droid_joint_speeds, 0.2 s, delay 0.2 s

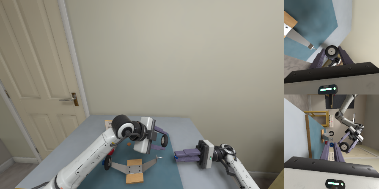R joints 16 27 15 69 -69 106 -168, 448 -252 92, 11 99 0, 15 -2 99, 18. L joints 55 1 -52 93 -129 72 117, 492 -190 163, 26 -71 -65, 64 -37 67, 58. Torso joints 379. Base. Camera 161 -18 538, 92 -19 -35, -20 -98 0

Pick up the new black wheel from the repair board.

[0.00, 0.00, 0.00, -0.01, 0.00, 0.00, 0.00, 0.92, -0.66, 0.19, 0.07, 0.22, -0.07, -0.59, 0.03, 0.63, 0.000, 0.000, 0.000, 0.00]
